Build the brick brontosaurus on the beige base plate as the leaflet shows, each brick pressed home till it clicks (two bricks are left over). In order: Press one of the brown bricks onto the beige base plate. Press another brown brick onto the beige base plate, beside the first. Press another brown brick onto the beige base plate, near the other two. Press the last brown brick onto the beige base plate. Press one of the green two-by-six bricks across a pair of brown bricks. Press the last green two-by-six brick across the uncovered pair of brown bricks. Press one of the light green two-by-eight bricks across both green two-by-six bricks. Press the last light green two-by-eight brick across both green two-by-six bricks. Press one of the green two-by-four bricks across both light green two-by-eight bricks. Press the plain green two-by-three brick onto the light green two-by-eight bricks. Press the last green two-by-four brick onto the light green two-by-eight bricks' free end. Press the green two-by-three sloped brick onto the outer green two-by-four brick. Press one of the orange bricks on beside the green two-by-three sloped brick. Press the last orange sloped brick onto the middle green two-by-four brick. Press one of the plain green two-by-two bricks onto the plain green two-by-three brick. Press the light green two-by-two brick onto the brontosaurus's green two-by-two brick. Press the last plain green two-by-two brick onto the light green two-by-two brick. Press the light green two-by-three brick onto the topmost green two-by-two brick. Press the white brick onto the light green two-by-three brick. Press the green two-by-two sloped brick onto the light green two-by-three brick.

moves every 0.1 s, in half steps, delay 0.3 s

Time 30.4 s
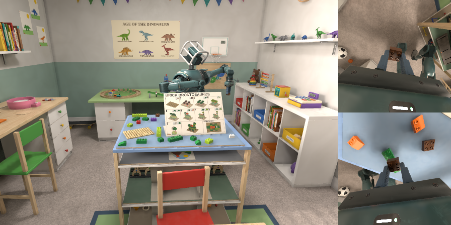C517 R561621662500600500424500435030e492572646 L650613771500600500430500429030e659556847

B455461500
B457463500
B459465500
B461466500
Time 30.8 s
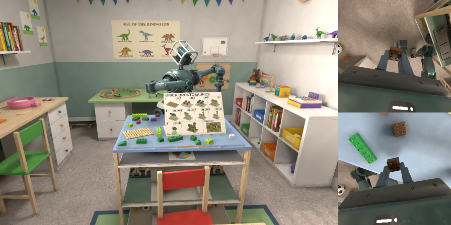C517 R535621660500600500424500435030e466572644 L624613769500600500430499429030e633556845

B463467500
B465469500
B467472500
B470475500
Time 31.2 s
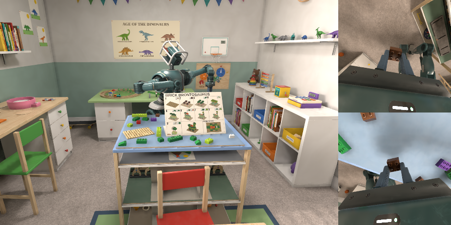C517 R512621658500600500424500435030e443572642 L602613767500600500430500429030e609556843

B474477500
B477480500
B480483500
B483486500
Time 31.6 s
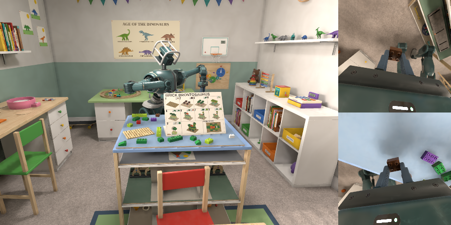C517 R494621656501600500424500435030e424572641 L584613766500600500430500429030e591556841

B487489500
B491492500
B495496500
hold
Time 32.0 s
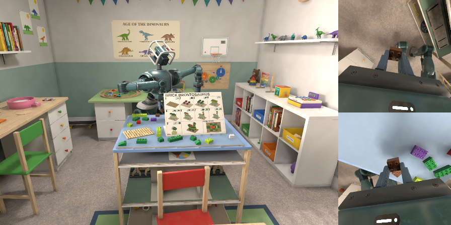C517 R484621656501600500424500435030e412572640 L573613765500600500430500429030e579556840

hold
hold
hold
R497456494500516500500
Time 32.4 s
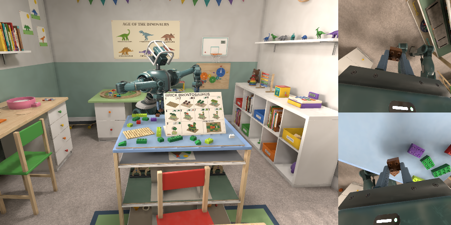C517 R482621655500600500424500435030e409572639 L571613765500600500430500429030e576556840

R495412486500534500500
R492388467499546499500
R486388446499552501500
R478400420499552501500
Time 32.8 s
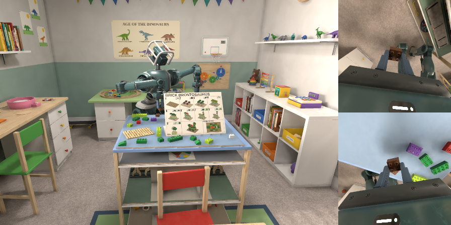C517 R481615655501600500419500442030e409572639 L571613765500600500430499429030e576556840

R473420405499550501500
R472448404500546500500e493486507
R474468412499538501500e491480508
R476478417497534500500e490476509
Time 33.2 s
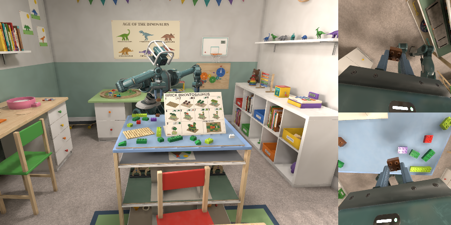C517 R478594642501600500403500474030e410569639 L571613765500600500430499429030e576556840

R473484405497538500500e495476507
R469490385497546500500
R465500370499552501500
R465510367499554501500
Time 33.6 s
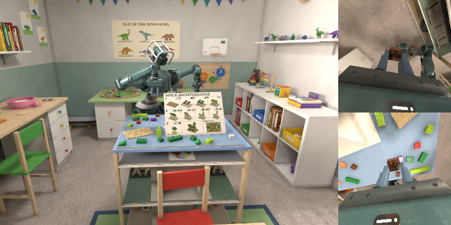C517 R472587623501600500400501502030e408565641 L571613765500600500430499429030e576556840

R467522368497554500500
R466536371497552500500
R470564387497552500500
R477594410497552500500e530504486
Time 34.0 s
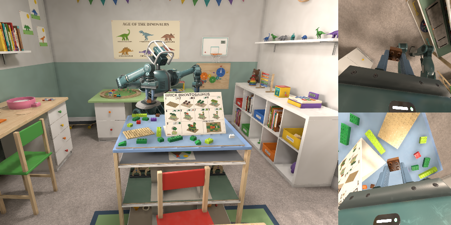C517 R465588597500600500408500538030e411562640 L571613765500600499430499429030e576556840

R486618443497552500500e513516491
R496630474497552500500
R499624493499546499500
R500606500500536500500
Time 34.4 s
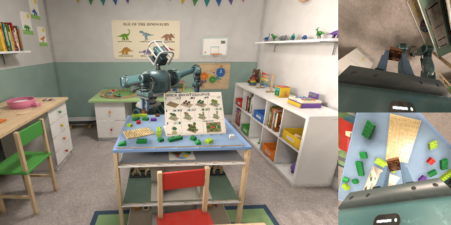C517 R459603575499600500429499570030e418560637 L571613765500600500430499429030e576556840

R501572501500522500500
R501538501
R500514500
hold
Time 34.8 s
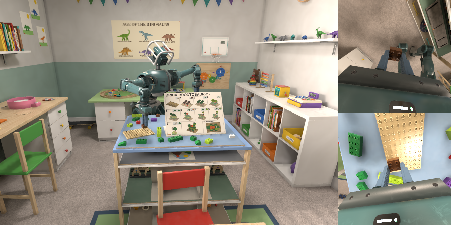C517 R458627574499600500453499588030e418566636 L571613765500600500430499429030e576556840

hold
R500502500501502499500
R497510500501504499500
R496518498501506499500
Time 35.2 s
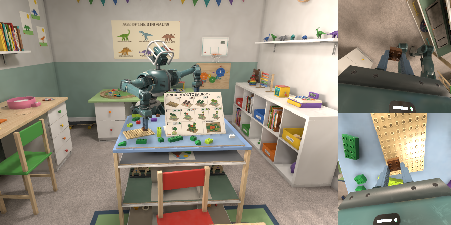C517 R458630574499600499455500589030e418567636 L571613765500600500430499429030e576556840

R497520500
R500518500500502500500
R500514500
R500510500
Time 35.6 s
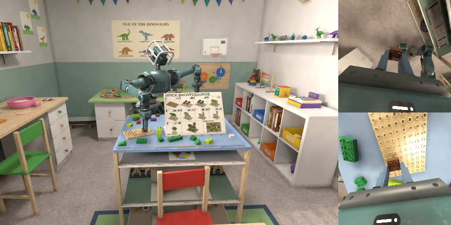C517 R457632573500600500458499591030e418568636 L571613765500600500430499429030e576556840

R500508500
R500508500
R500516500
R500524500
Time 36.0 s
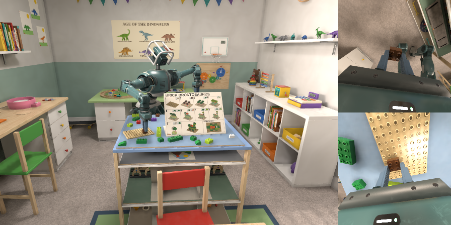C517 R457635573500600500458500591030e419569636 L571613765500600500430499429030e576556840

R500528500
R500532500
hold
hold
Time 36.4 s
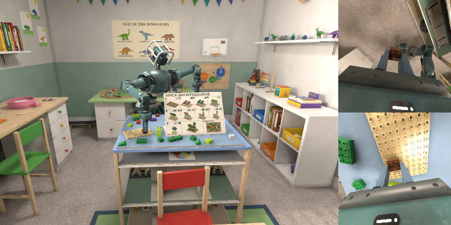C517 R458635574499600499458500591031e419569636 L571613765500600499429499429030e576556840

hold
R497512500
R499496499
R497492500
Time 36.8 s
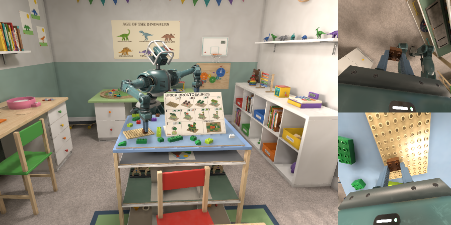C517 R458635574500600499458500591030e419569636 L571613765500600499429499429030e576556840

R496492498
R497498500
R499504499
R500508500
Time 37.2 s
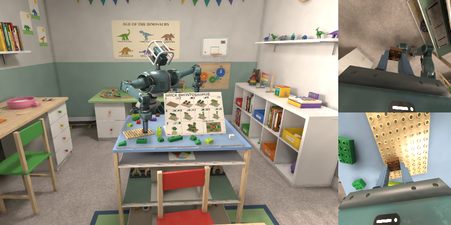C517 R457634574500600500458500591030e419569636 L571613765500600500430499429030e576557840

R500508500
R500514500
R500524500
R500530500
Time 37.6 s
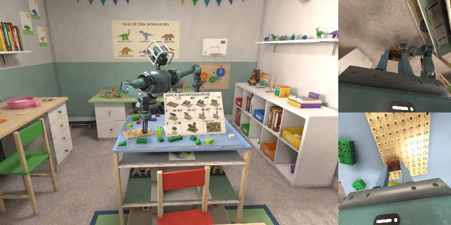C517 R457635573500600500458500591030e419569636 L571613765500600499430499429030e576556840

R500534500
hold
hold
hold
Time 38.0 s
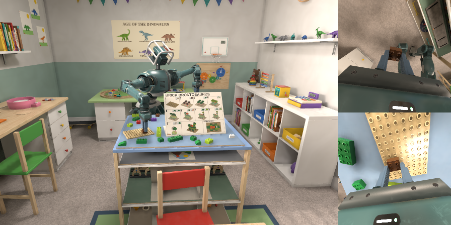C517 R457635573500600499458500591031e419569636 L571613765500600499429499429030e576556840

R501532501
R501528501
R501512501501500499500
R500498500
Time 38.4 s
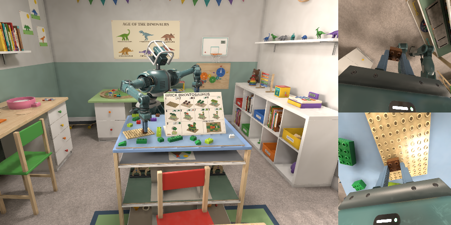C517 R457635573500600499458501591031e419569636 L571613765500600499429499429030e576556840

R501492501
R501492501
R501498501
R500504500
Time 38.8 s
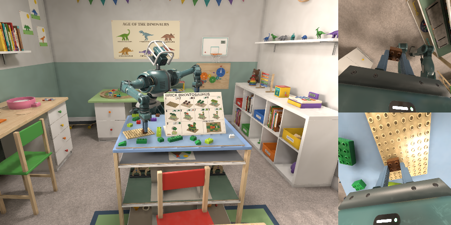C517 R457635573500600500458500591030e418569636 L571613765500600500430500429030e576557840

R500508500
R500508500
R500506497
hold
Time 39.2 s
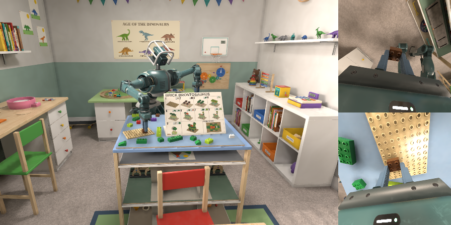C517 R457635574500600500458500591030e418569636 L571613765500600500430499429030e576556840

R501502499
R503502500
hold
R501502504
R498502504
